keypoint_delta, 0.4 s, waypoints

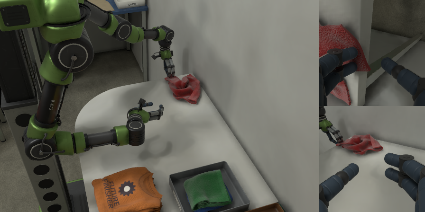R -14 991 1148, 58 24 78, 80 0 -59, 35, tips 0 -27 145, 12 25 147, -12 25 147. L 64 1152 1616, 20 80 -57, -24 60 76, 32, tips 0 21 144, 12 -28 146, -12 -28 146. Base. Camera 1152, 0 65 76, 100 0 0

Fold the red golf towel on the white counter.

R500500500t500500500i500500500m500500500 L502496495500497496496507507t500497501i500506501m500507500 B500500500
